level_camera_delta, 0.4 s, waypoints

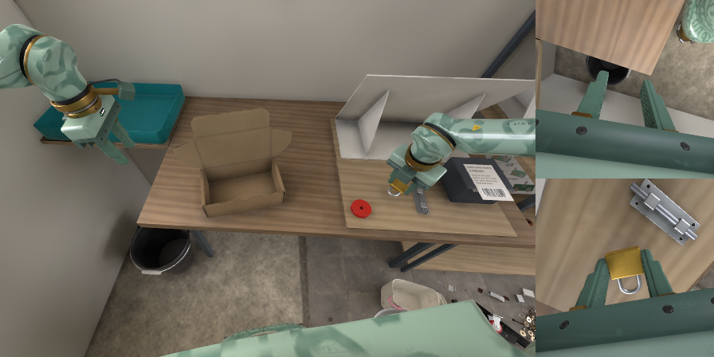R 367 527 355, 14 98 10, 63 -1 -78, 39. L -323 386 353, 10 100 2, 4 2 -100, 40. Base. Head -9 54. Camera 586, 0 81 58, 100 0 0

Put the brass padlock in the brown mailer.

R500472500500500500487 L500500500 B500500500
